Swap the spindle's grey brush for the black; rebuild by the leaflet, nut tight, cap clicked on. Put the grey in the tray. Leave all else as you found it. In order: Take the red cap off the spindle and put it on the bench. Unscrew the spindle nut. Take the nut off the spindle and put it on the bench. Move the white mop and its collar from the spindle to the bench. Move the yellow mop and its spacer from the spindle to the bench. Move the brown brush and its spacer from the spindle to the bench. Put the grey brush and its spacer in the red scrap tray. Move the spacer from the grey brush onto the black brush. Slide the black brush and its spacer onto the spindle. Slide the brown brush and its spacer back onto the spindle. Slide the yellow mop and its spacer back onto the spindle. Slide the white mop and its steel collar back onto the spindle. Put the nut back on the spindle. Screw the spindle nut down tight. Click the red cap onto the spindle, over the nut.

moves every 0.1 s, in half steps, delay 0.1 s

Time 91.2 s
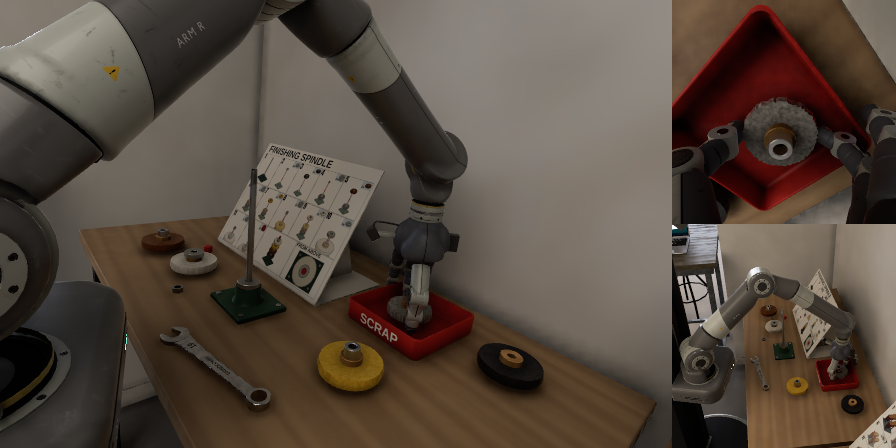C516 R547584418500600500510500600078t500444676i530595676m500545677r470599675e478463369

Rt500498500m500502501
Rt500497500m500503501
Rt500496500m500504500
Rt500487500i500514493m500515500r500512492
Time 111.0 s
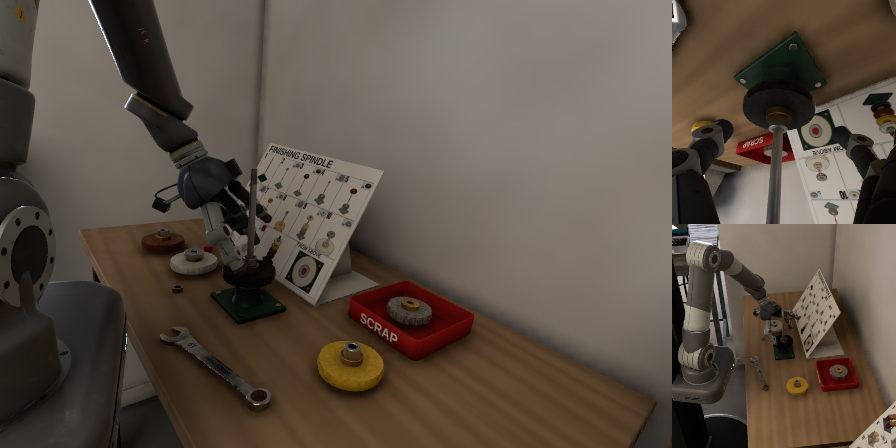C516 R465563420553585501498500600118t500428676i530623658m500569678r470623658e432438346

R420482577498500518500
R409490587498500524500
R406494591500500528500
R408500592500500530500
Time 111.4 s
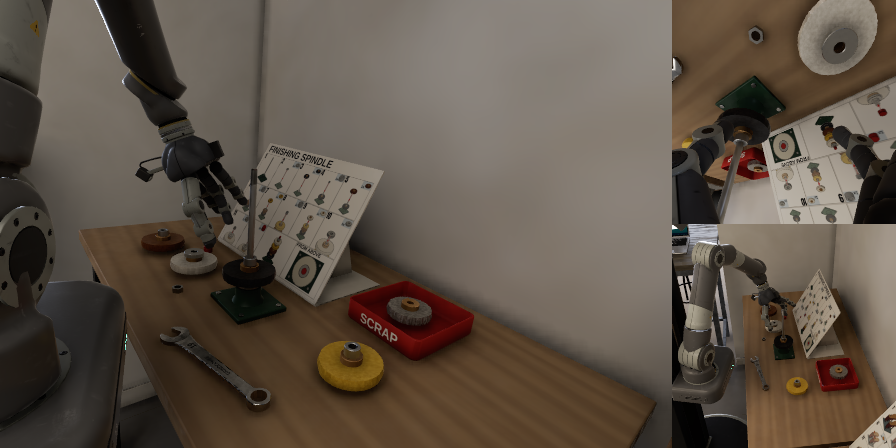C516 R447559438539592500498501600118t500428676i530624657m500569678r470624657e430441353

R406506591500500530500
R406510591500500530500
R406514593500500530500
R408518590502500529500e492558569
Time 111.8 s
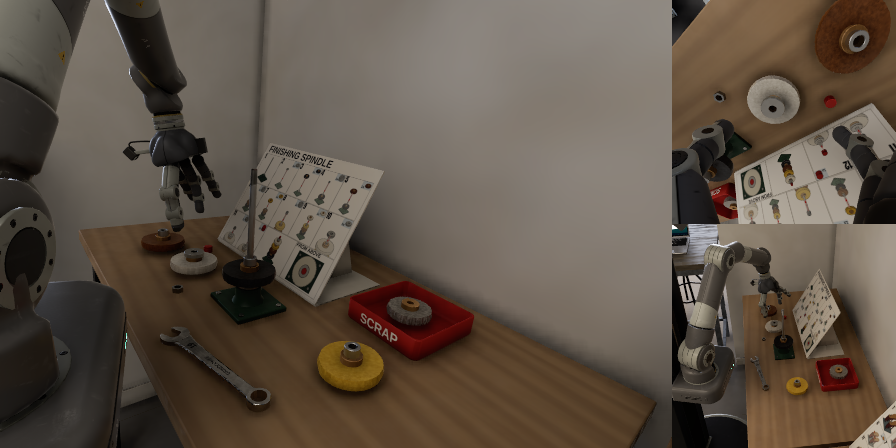C516 R425560458519598499498501600118t500428676i530624657m500569678r470624657e430450368

R414528583503500525500
R425534573503500520500
R451536550503500514500
R474532527501500508500
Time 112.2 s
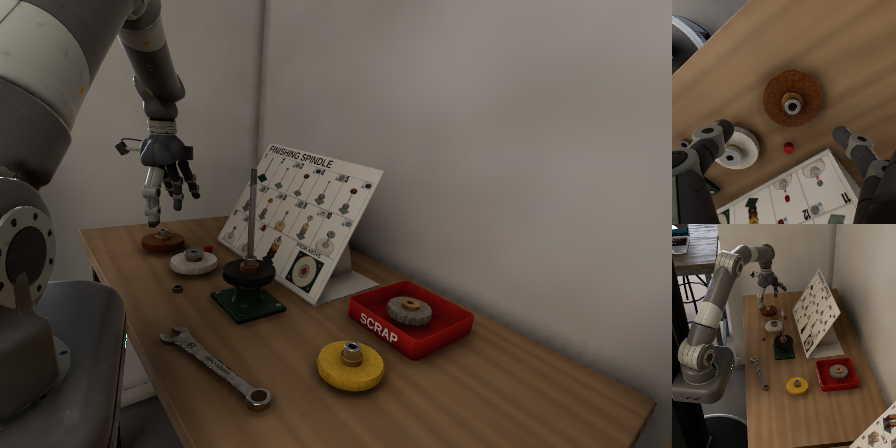C516 R407567475503600499498501600118t500428676i530624657m500569678r470624657e427464383

R489518511r500501500
hold
R502500499503500501500
hold
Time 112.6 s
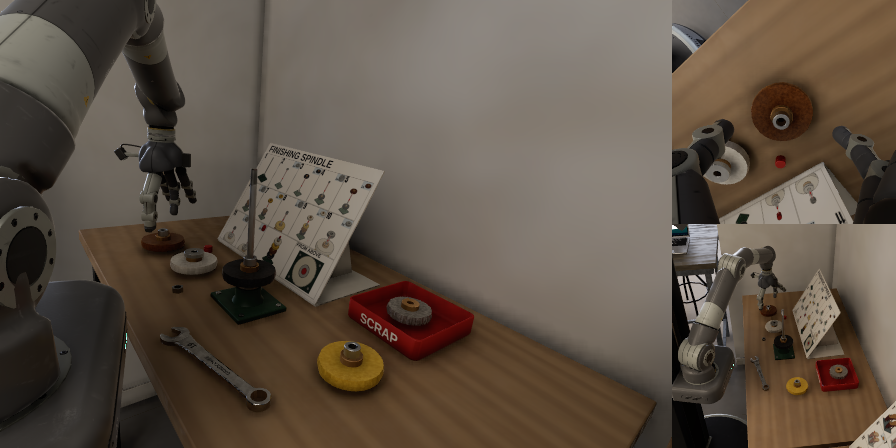C516 R404570478500600499498501600118t500428676i530624657m500569678r470625657e427469387

R500500500
R500502500t500504500m500496500
R500516500t500505500m500495500
R500534500
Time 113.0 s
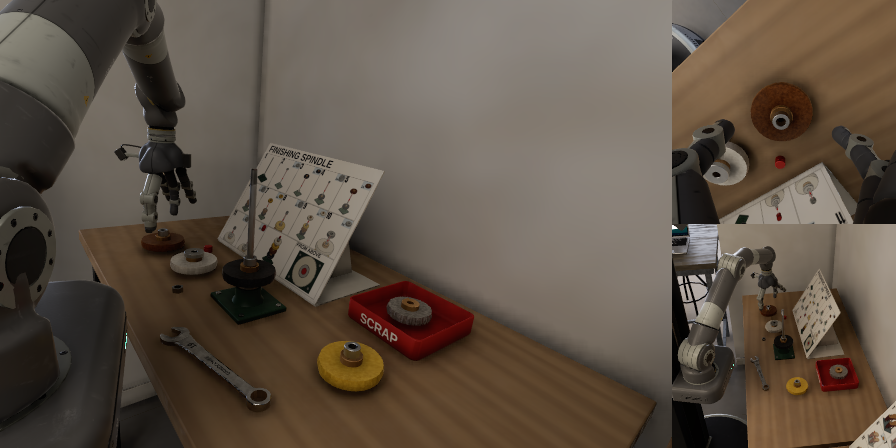C516 R404571478500600500498500600114t500430676i530624657m500567678r470625657e427469387

R500550500t500501500m500497500
R502556499t500505501i500496504m500491501r500497502
R502550499t500499500i500501500m500498500r500499500
R501538497t500504500i500497502m500493500r500498502
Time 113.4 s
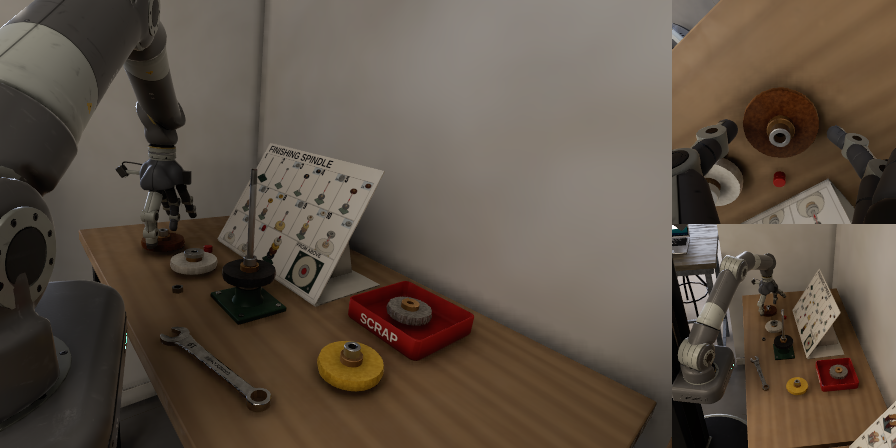C516 R405582478500600499498501600104t500434676i530623658m500561678r470623659e427473390

R499520498t500500499i500501499m500504500r500502498
R500506500i500503497m500504500
Rt500499500i500503497
Ri500505496
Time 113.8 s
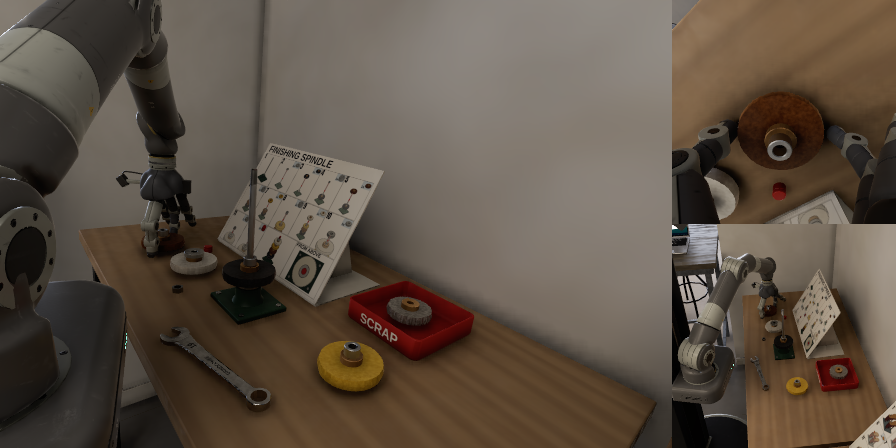C516 R404586478500600500498500600105t500434676i530621660m500563678r470621661e427475391

Rt500506500i500503497m500497499
Rt500507500i500504496m500496500
Rt500505500m500495500
Rt500498500m500495500
Rm500495500
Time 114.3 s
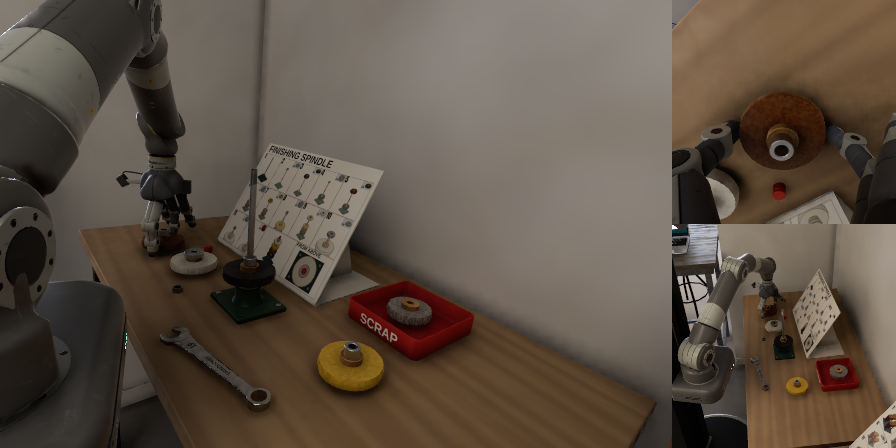C516 R404586478500600500498500600097t500438676i530620661m500558678r470619662e427474391

Rm500495500
Rm500495500
Rm500495500
Rm500495500
Rt500503500m500499500
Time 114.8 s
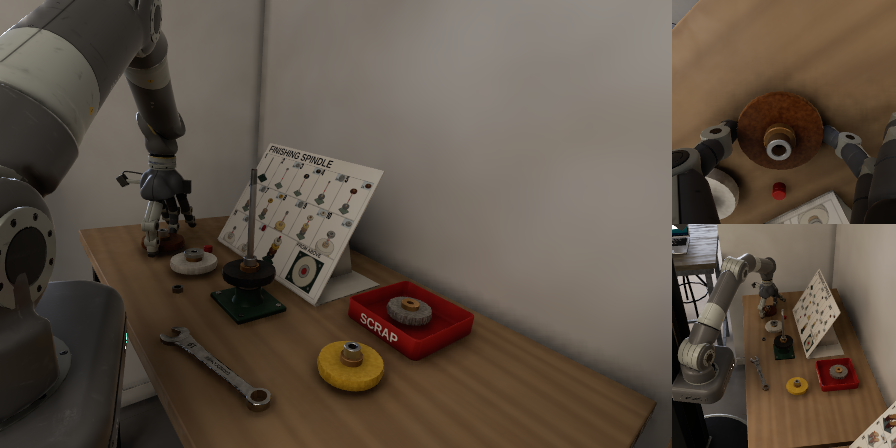C516 R405586478500600500498500600094t500436676i530620661m500553678r470619662e427474391

Rt500508500i500503497m500493499r500504496
Rt500512500i500499500m500486499r500501499
Rt500515500i500496503m500481498r500497503
Ri500494504m500481498r500495504
R500496500t500515500i500496503m500479498r500494504
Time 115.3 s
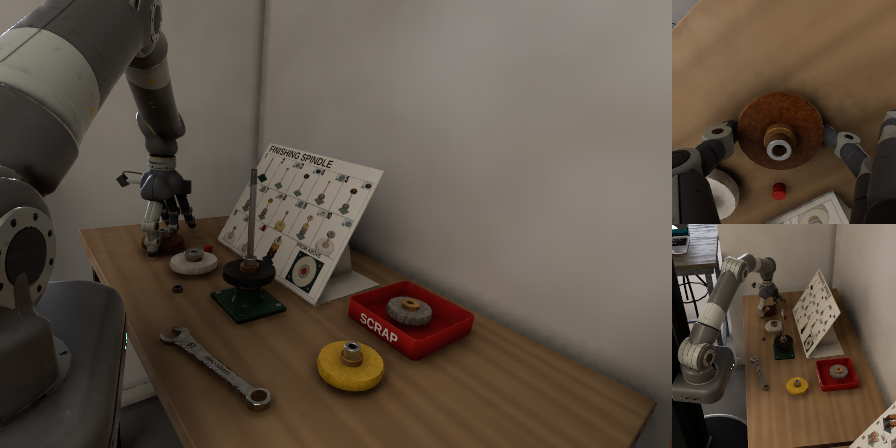C516 R404586478500600500498500600090t500438676i530615665m500551678r470616664e427475391

R500490500i500498501r500494504
R502478499i500500499r500495504
R503458497i500501499r500493504
R508436493
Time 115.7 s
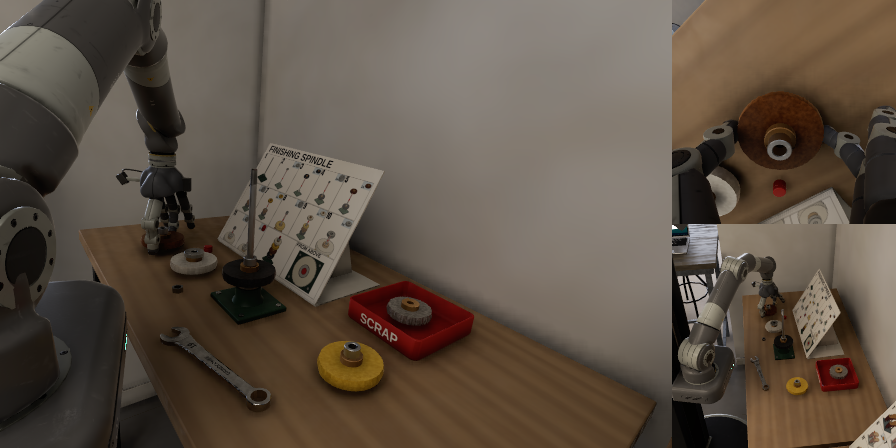C516 R405583477500600500498500600089t500439676i530605672m500551678r470610669e427474390

R520414480
R535400468i500504497r500495502
R548398457r500495503
R556406449r500495503
